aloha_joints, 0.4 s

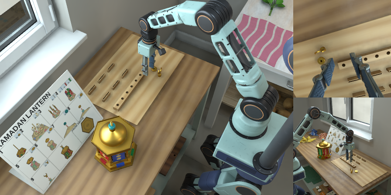R joints 5 37 -10 94 8 50 -17, 546 -106 125, -1 1 -100, 1 100 1, 46. Torso joints 343. Base. Camera 70 757 1242, 29 -51 -81, -87 -50 1
[0.084, 0.642, -0.168, 1.647, 0.139, 0.874, -0.298, 0.33, 0.343, 0.000, 0.000, 0.000]

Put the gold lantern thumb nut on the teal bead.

[0.209, 0.798, -0.180, 1.519, 0.176, 0.843, -0.441, 0.33, 0.344, 0.000, 0.000, 0.000]
